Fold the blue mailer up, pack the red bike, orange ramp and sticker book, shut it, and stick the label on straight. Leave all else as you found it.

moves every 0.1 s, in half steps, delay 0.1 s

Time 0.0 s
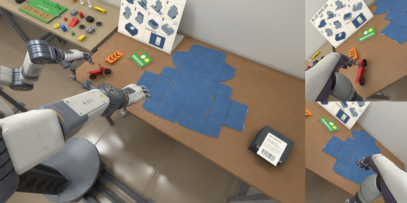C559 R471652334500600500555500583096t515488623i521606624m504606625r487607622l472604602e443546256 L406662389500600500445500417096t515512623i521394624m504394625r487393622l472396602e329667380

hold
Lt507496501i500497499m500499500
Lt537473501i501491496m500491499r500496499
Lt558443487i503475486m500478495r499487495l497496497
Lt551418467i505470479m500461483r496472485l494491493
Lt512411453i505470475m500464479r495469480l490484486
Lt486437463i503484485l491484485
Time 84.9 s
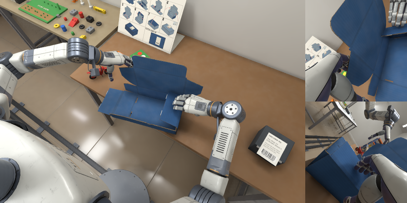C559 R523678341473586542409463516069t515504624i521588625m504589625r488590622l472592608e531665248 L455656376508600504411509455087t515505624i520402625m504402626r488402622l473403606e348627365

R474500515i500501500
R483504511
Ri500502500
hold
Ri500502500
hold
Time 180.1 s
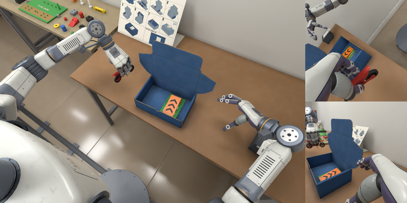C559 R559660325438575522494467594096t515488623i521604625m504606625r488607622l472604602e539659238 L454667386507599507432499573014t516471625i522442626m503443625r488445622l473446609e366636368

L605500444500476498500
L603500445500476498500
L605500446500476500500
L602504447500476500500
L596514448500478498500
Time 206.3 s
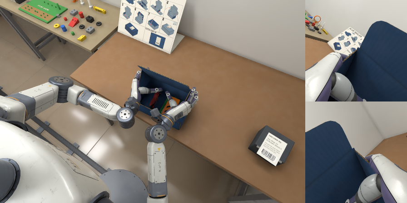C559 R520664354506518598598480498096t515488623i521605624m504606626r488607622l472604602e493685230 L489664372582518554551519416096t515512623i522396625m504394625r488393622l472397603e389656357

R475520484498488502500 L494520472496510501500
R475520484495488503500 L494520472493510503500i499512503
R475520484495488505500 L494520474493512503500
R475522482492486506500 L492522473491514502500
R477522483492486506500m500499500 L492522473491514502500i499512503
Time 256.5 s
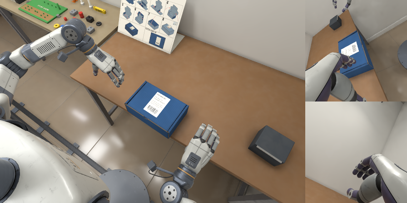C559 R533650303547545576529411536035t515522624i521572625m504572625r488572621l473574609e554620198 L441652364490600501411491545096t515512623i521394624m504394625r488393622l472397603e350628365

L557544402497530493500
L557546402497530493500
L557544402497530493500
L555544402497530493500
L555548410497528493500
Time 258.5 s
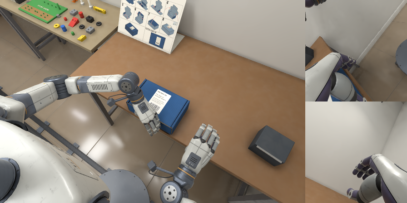C559 R533650303547545576529411536035t515522624i521572625m504572625r488572621l473574609e554620198 L480691330500600500442500581096t515512623i521394624m504394625r488393622l472397603e388654358

L520500527l499498499
L517498524
L502488509l500501500
L486476491
L471454483500498500500e478484516
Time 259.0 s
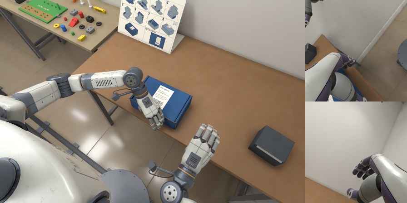C559 R533650303547545576529411536035t515522624i521572625m504572625r488572621l473574609e554620198 L483689335500600500442500581096t515512623i521394624m504394625r488393622l472396602e392652359

L467434491500494500500
L466414505500490500500
L467406517500488502500
L463404528500486502500
L457408537500486500500
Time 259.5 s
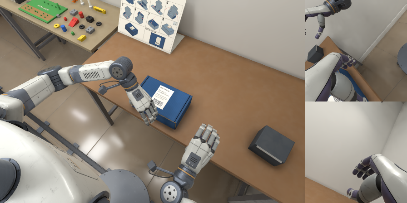C559 R533650303547545576529411536035t515522624i521572625m504572625r488572621l473574609e554620198 L475671335500600500436500577096t515512623i521394624m504394625r488393622l472396602e385646364

L445422551500484500500
L438434564500482500500
L437446570500480502500
L439452570500480502500
L450464556500486502500
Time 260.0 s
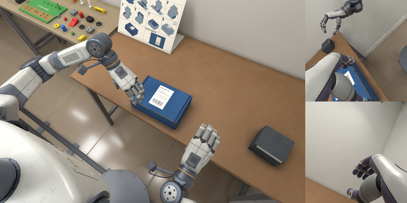C559 R533650303546545576529411536035t515522624i521572625m504572625r488572621l473574609e554620198 L461654349500600500425500567096t515512623i521394624m504394625r488393622l472396602e372637368

L464476539500490500500
L481488518
L494496509
hold
L502500500
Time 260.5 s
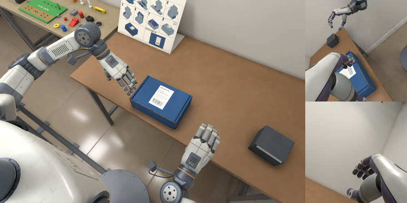C559 R533650303547545576529411536035t515522624i521572625m504572625r488572621l473574609e554620198 L455650356500600500422500562096t515512623i521394624m504394625r488393622l472396602e364633368

hold
hold
hold
hold
hold
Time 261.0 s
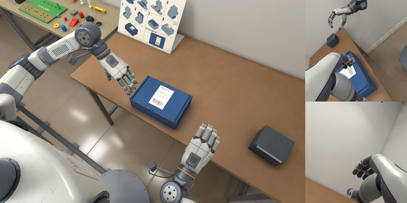C559 R533650303547545576529411536035t515522624i521572625m504572625r488572621l473574609e554620198 L455650356500600500422500562096t515512623i521394624m504394625r488393622l472396602e364633368

hold
hold
hold
hold
hold
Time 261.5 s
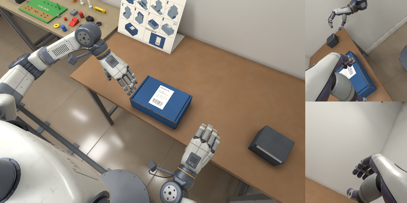C559 R533650303547545576529411536035t515522624i521572625m504572625r488572621l473574609e554620198 L455650356500600500422500562096t515512623i521394624m504394625r488393622l472396602e364633368

done
